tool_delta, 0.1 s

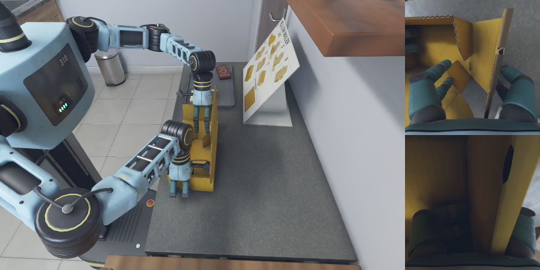R -84 641 371, -1 98 -20, -11 -20 -97, 4, tips 19 -9 105, 19 11 107, -19 11 108, -19 -8 104. L -18 568 601, -2 95 -30, 9 30 95, 72, tips 18 44 131, 19 -44 131, -19 -44 130, -19 45 131. Base. Camera 1494, -3 72 69, 100 4 0

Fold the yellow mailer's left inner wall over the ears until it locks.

R500500503500500500496t500505498i500490492m500490493r500507497 L501493503489501501499t500499500i500500500m500508501r500498501
